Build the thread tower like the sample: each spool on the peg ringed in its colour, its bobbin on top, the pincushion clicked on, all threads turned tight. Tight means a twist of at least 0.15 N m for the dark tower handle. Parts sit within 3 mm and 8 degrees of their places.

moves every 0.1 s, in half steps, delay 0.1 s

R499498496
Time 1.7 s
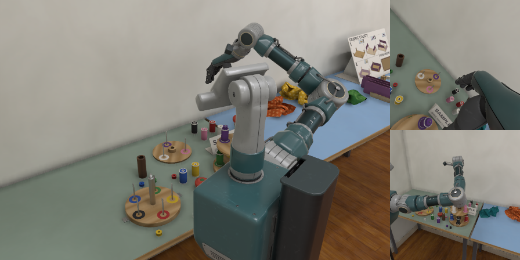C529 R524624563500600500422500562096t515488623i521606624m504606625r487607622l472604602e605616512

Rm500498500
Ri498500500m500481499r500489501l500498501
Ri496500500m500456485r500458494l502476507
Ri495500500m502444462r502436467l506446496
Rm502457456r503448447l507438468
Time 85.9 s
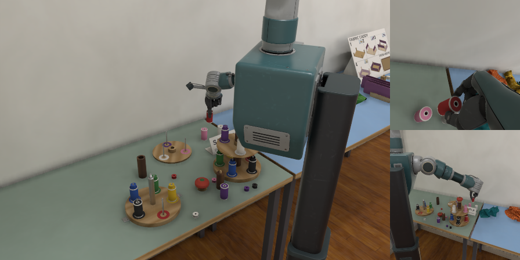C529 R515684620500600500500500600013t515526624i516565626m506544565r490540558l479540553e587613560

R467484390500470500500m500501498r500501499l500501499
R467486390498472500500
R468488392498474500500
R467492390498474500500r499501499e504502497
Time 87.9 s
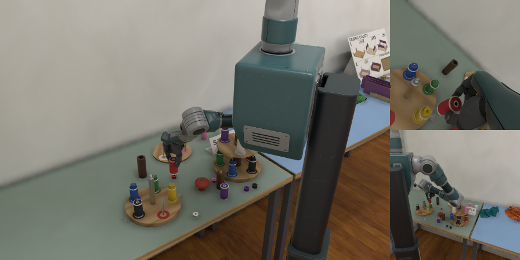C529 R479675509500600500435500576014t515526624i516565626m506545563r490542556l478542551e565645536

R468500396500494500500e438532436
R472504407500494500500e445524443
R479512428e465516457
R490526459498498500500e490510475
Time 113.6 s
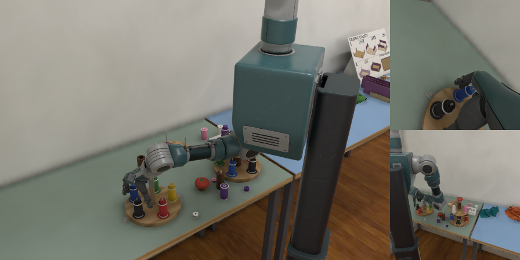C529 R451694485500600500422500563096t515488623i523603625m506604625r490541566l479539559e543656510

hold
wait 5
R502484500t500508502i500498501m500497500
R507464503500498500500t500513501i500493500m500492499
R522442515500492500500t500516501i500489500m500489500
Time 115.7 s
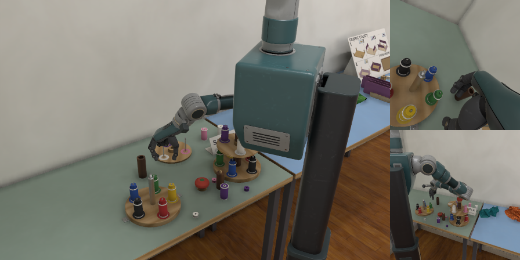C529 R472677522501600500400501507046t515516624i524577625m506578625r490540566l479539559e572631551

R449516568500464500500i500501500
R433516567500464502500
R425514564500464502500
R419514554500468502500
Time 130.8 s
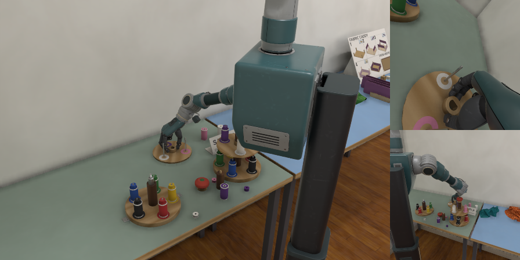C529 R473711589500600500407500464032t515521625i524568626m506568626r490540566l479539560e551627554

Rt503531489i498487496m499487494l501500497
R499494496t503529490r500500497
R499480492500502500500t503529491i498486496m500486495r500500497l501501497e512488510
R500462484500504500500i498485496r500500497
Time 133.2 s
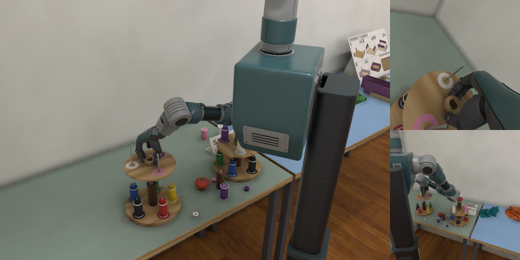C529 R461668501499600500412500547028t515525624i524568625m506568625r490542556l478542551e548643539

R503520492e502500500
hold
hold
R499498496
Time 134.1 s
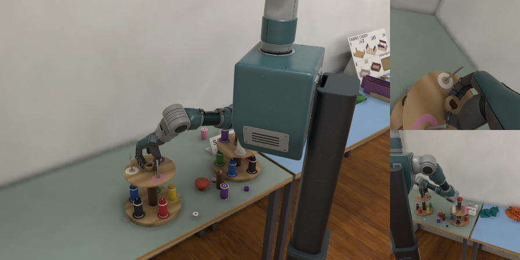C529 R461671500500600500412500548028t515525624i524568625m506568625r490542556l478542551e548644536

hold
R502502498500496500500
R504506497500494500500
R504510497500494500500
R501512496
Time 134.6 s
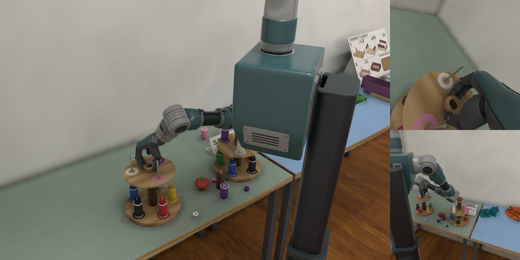C529 R461672500500600500411500546028t515525624i524568625m506568625r490542556l478542551e548644537

R501516496
R502520498
R502520498
R502520498
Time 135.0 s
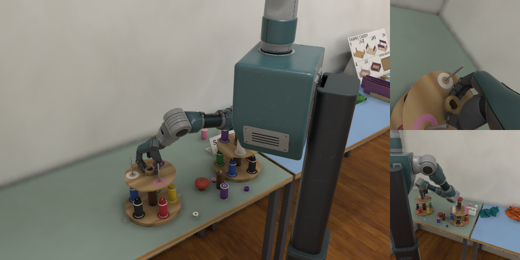C529 R461676500500600500411500545028t515525624i524568625m506568625r490542556l478542551e550644537

R502520498
R501520496
R501518496
R502518498
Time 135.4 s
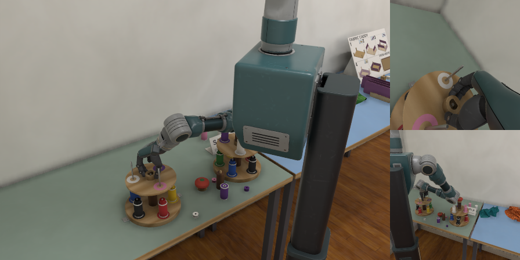C529 R461680500500600500411500545028t515525624i524568625m506568625r490542556l478542551e551645536

R502514498
R500510498
hold
hold
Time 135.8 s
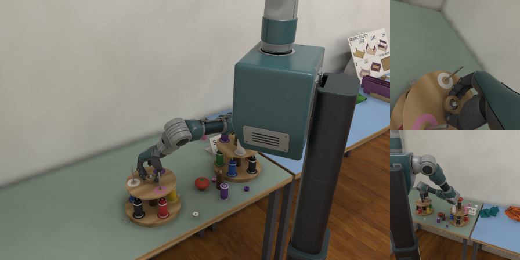C529 R461684500500600500411500545028t515525624i524568625m506568625r490542556l478542551e552645535

hold
Rt500514497i499492498m500493498
R502500498t500501500i500500501m500499500
Rt500499500i500501500m500501500
Rt500499500i500502500m500502500
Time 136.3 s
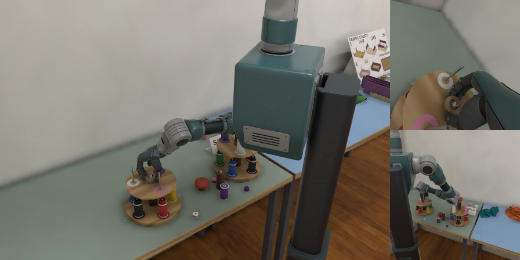C529 R461684500500600500411500545030t515523625i524568626m506568626r490542556l478542551e552645535

Rt500499499i500502499m500502499
Rt500498500i500503500m500503500
Rt500493500i500507500m500507500r500500503l500499503
Rt500495500m500506500r500499504
Rt500497500i499504500r500497505l501498506
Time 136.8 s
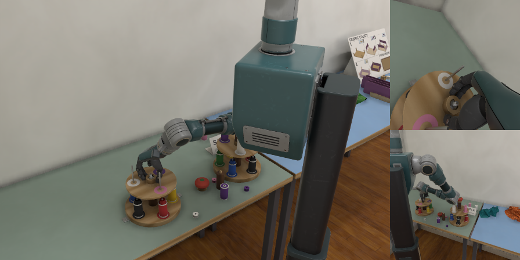C529 R461684500500600500411500545041t515518625i524574626m506574625r490542558l478541552e552645535

R502496498m500501500r500499506
R502480498l500500503
R500464498r500501503l500500502
R499456496r500500502l500500502
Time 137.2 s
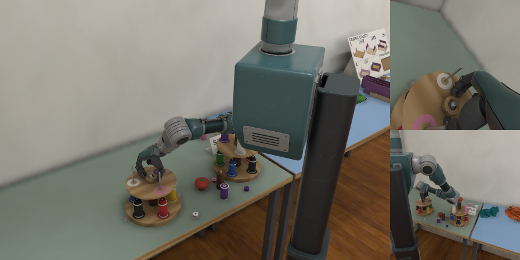C529 R461681500500600500411500545045t515517624i523576626m506577625r490540564l479540557e552645536

R501458496e485490510
R502472498
Rr500500501
hold
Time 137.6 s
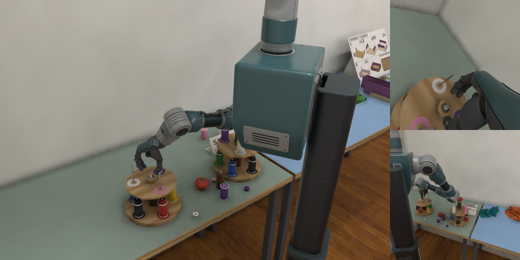C529 R461675500500600500411500545045t515517624i523576626m506577625r490540565l479540559e549644537

hold
Ri500501500m500499500
Rt500493501i499509501m499491497
Rt500483501i496519501m499475479
Rt500475499i493524499m499469459
Rt500477498i494520497m500477459
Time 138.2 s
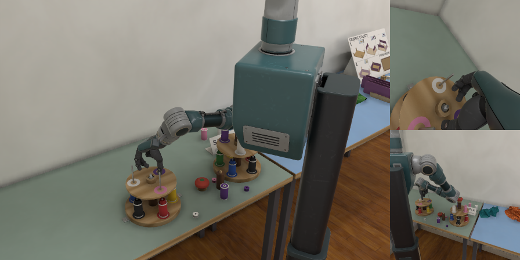C529 R461675500500600500411500545053t515506626i521590627m506558613r490540566l479540559e549644537

Rm500492472
Ri497505498m501498490
Rm501500495
Ri499501500m501500496
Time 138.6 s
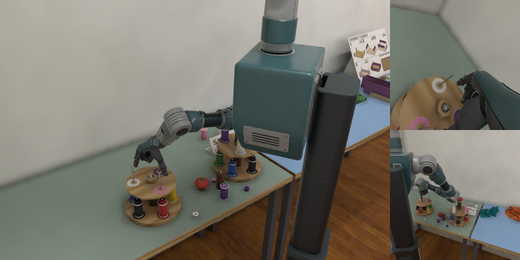C529 R461675500500600500411500545071t515488623i516605624m506543578r490540566l479540559e550644537

hold
hold
hold
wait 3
R502482502t500506502i500498501
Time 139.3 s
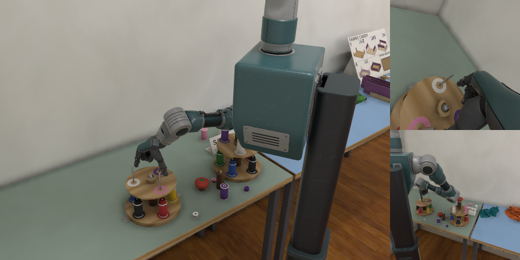C529 R461675500500600500411500545071t515488623i515604624m506543574r490540566l479540559e550644537

R506464511500496500500t500513502i500493501
R518456538500486500500t500517501i500488501
R534458564500476500500i500487500
R546466580500468500500t500509500i500489500
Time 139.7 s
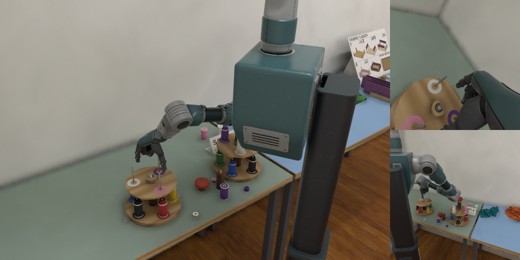C529 R463669503500600500409500541056t515499625i515597626m506543574r490540566l479540559e551641541

R553480583500464500500t500510500i500488500
R558502574500462500500t500508500i500487500
R560522564500462500500t500505500i500495500
R562534551500462500500t500503500i500495500
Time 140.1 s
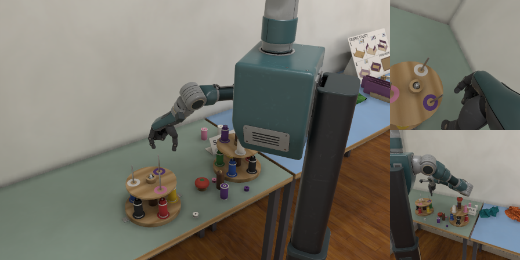C529 R473665520500600500401500517036t515512625i515581625m506543574r490540566l479540559e569624557

R565536541498462500500t500503500
R569534528498462500500
R571534518500462500500t500499500
R573534503500462500500t500505499i500494499m500500499r500500499
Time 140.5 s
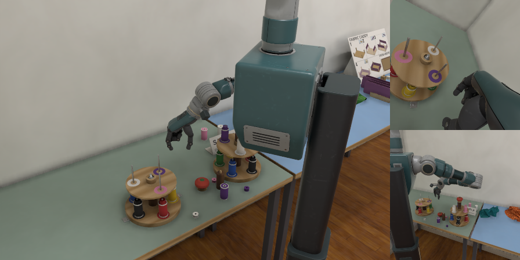C529 R487672530500600500401500489030t515515624i515576626m506543574r490540566l479540559e584605564

R573534491500462500500t500502500i499500500m500500501r499500500
R578534478500462500500t500504500i500497500m499500500
R580536468498462500500t500500501i500503500m500500501
R582536455498462500500
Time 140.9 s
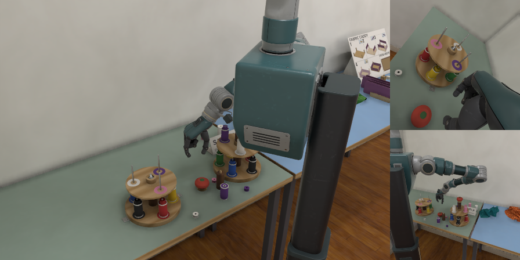C529 R502680529500600501407500462026t515518624i515575625m506543574r490540566l479540559e590592566

R585538445500462500500t500499500r501500500
R581538435500464500500
R573538435500470500500
R549538450500480498500
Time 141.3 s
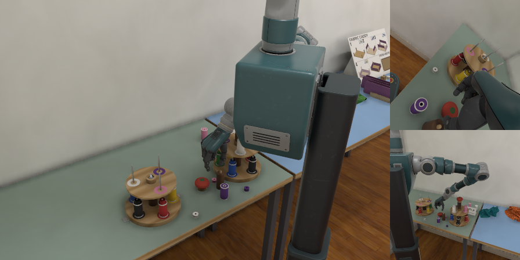C529 R519687519500600500421500439027t515517625i515576625m506543574r490540566l479540559e592588566

R528534470500488498500
R510522486
hold
hold
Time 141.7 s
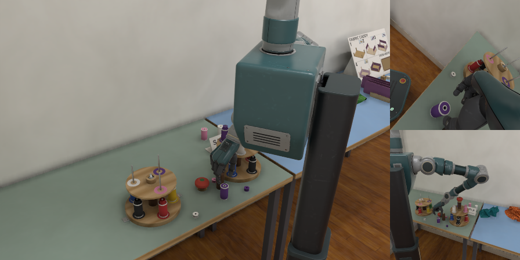C529 R526694513500600500427500431028t515517624i515576625m506543574r490540566l479540559e593592565

hold
R499512496
R500528498
R500540498
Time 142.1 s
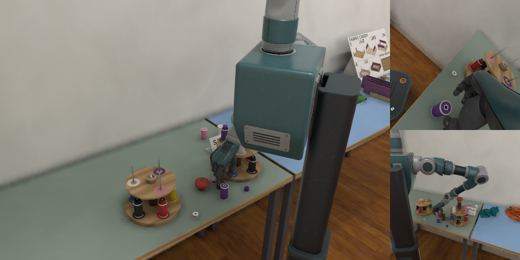C529 R526696513500600500427500431028t515517624i515576625m506543574r490540566l479540559e593593564

R500544498
R499538496
R499526496
hold
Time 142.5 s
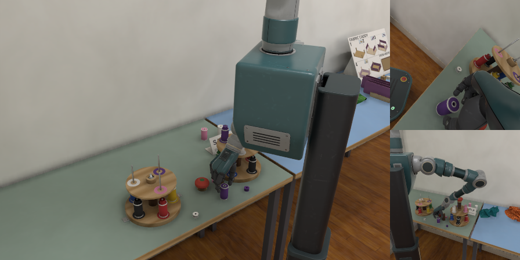C529 R526704513500600500427500431028t515517624i515576625m506543574r490540566l479540559e592600563

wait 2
R501500496
Rt500504500i500498500
Rt500506500i500496500
hold
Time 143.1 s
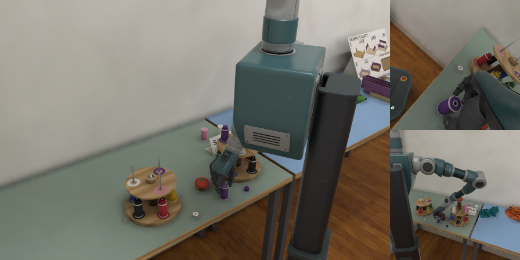C529 R526705513500600500427500431026t515519625i515575625m506543574r490540566l479540559e592601563

Rt500505500i500496500
Rt500504500i500496500
Rt500504500
Rt500504500i500496500
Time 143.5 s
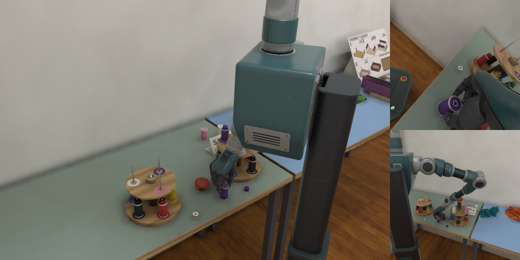C529 R526705513500600500427500431017t515525625i515570625m507543574r490540566l479540559e592601563

Rt500505500i500496500
Rt500505500
Rt500503499i500498500
Rt501507498i501493499m500500498r500500498l500500499
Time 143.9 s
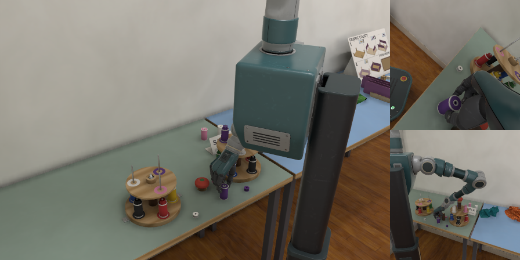C529 R526705513500600500427500431013t515528625i515569625m507543574r490540566l479540559e592601563

Rt501512496i501488497m500500497r500500497l500500497
R499496496i502487497m500500497l501500497
R497482496t501513496i502486496m500500497r500500497
R490464498t501513497m500500497r500500497l501501498
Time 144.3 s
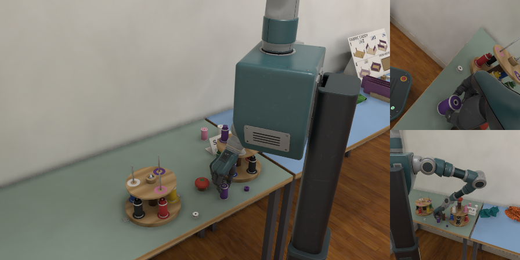C529 R526705513500600500427500431012t515529624i515568625m507543572r491540563l479540556e592601563

R469442496m500500497l500500498
R447428498m500500497r500500497l500500498
R433420496i501488497m500500497l500500498
R425418497m500500497r499500497l500501498
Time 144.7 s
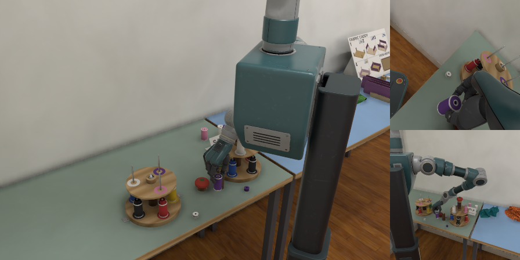C529 R518693513500600500427500431012t515529624i516567625m507544568r491540560l479540554e591597564

R421418498
R421420498m500500497r500501498l500501498
R419422498
R419422496
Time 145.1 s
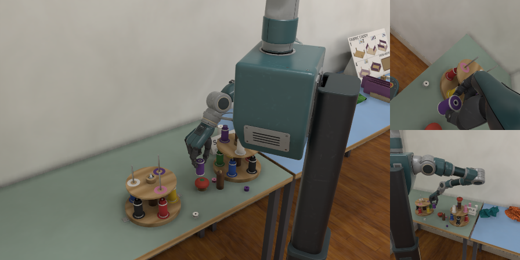C529 R502676513500600500427500431012t515529624i515567625m507544564r490541557l479541552e586598566

R417424496i502487497m500501499r499501499l500501499
R417424498e438524505
R417426498
R417432498r500502499
